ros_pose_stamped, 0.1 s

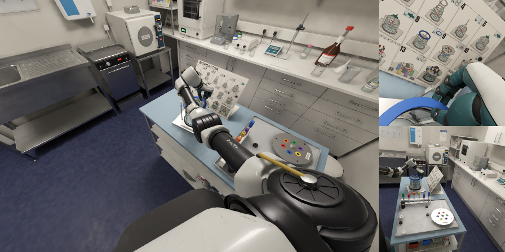R 628 -398 170, -1 -1 -100, 15 -99 1, 7, tips 16 35 125, 24 56 126, 7 58 125, -10 43 56, -22 42 51. Base. Head -25 50. Camera 63 -36 688, 58 -27 -77, -42 -91 0
pose: {position: {x: 0.6281, y: -0.3981, z: 0.1702}, orientation: {x: 0.997, y: 0.074, z: -0.003, w: 0.004}}
gripper: {position: 0.0072}
thumb: {thumb_x: 0.0155, thumb_y: 0.0350, thumb_z: 0.1246}
index: {index_x: 0.0236, index_y: 0.0565, index_z: 0.1258}
middle: {middle_x: 0.0066, middle_y: 0.0579, middle_z: 0.1249}
ring: {ring_x: -0.0103, ring_y: 0.0431, ring_z: 0.0561}
little: {little_x: -0.0220, little_y: 0.0417, little_z: 0.0507}
base: {forward: 0.0000, left: 0.0000, turn_left: 0.000}
head: {pan: -0.437, tilt: 0.871}

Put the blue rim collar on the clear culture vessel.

pose: {position: {x: 0.6277, y: -0.3984, z: 0.1644}, orientation: {x: 0.997, y: 0.074, z: -0.003, w: 0.003}}
gripper: {position: 0.0000}
thumb: {thumb_x: 0.0205, thumb_y: 0.0589, thumb_z: 0.1148}
index: {index_x: 0.0209, index_y: 0.0414, index_z: 0.1198}
middle: {middle_x: 0.0052, middle_y: 0.0490, middle_z: 0.1206}
ring: {ring_x: -0.0104, ring_y: 0.0433, ring_z: 0.0561}
little: {little_x: -0.0216, little_y: 0.0418, little_z: 0.0510}
head: {pan: -0.435, tilt: 0.872}
